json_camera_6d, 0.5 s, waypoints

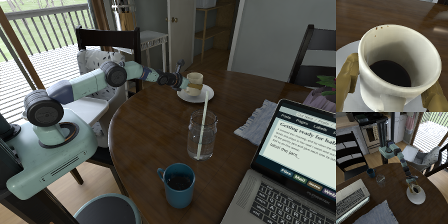R 127 -143 864, 71 0 70, 62 47 -63, 77. Camera 513, -4 -79 -61
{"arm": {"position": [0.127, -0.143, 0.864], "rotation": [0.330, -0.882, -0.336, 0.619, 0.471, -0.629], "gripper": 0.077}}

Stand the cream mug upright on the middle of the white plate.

{"arm": {"position": [0.125, -0.150, 0.874], "rotation": [0.317, -0.891, -0.324, 0.642, 0.453, -0.618], "gripper": 0.067}}
